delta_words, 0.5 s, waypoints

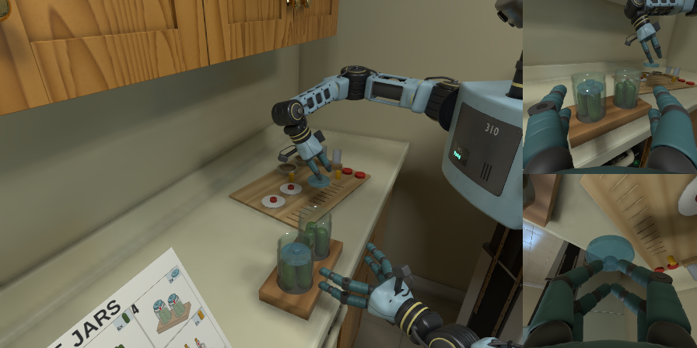R 172 444 868, 49 87 9, -17 0 98, 16, tips 18 -15 131, 19 17 131, -19 7 128, -19 -6 127. L 168 486 509, -54 0 84, 84 0 54, 112, tips 19 66 131, 19 -66 131, -19 -66 131, -19 66 131. Base. Camera 622, -1 46 89, 100 3 0

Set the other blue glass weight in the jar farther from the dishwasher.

R left 34 up 29 near 182 cw 10 close 15t500507498i500487495m500498499r500503498 L near 1r500500500 B500500500
